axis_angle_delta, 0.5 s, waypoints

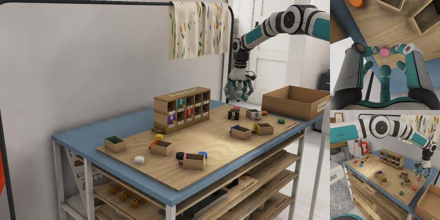R 624 -469 73, 0 0 -100, 99 11 0, 49, tips 0 -35 146, 33 -10 146, 24 33 147, 13 -17 93, -39 -13 147. Base. Camera 83 1043 487, 51 -80 -30, -84 -54 1

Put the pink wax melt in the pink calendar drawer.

position: 0.1 0.0 -4.5; gripper: 4.9; thumb: 0.0 0.0 0.0; index: 0.0 0.0 0.0; middle: 0.0 0.0 0.0; ring: 0.0 0.0 0.0; little: 0.0 0.0 0.0
base: 0.0 0.0 0.0
